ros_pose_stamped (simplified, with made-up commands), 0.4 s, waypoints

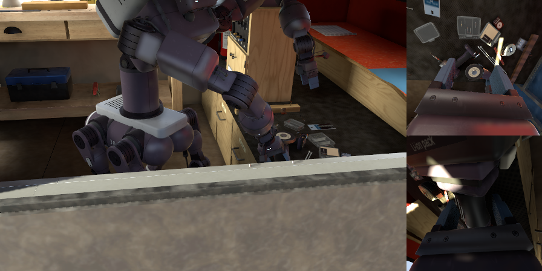R 637 180 48, 46 26 -85, -78 -34 -53, 68. L 618 463 307, 28 10 -95, 71 -70 13, 72. Camera 1168 -1098 883, -52 72 -47, 81 59 1
right_pose: {position: {x: 0.6369, y: 0.1797, z: 0.0478}, orientation: {x: -0.807, y: 0.523, z: -0.130, w: 0.244}}
right_gripper: {position: 0.0679}
left_pose: {position: {x: 0.6178, y: 0.4632, z: 0.3068}, orientation: {x: 0.909, y: 0.390, z: 0.151, w: 0.009}}
left_gripper: {position: 0.0715}

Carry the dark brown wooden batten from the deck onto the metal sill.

right_pose: {position: {x: 0.6180, y: 0.1469, z: 0.1311}, orientation: {x: -0.708, y: 0.661, z: -0.074, w: 0.239}}
left_pose: {position: {x: 0.6955, y: 0.3400, z: 0.2328}, orientation: {x: 0.913, y: 0.384, z: 0.137, w: -0.012}}
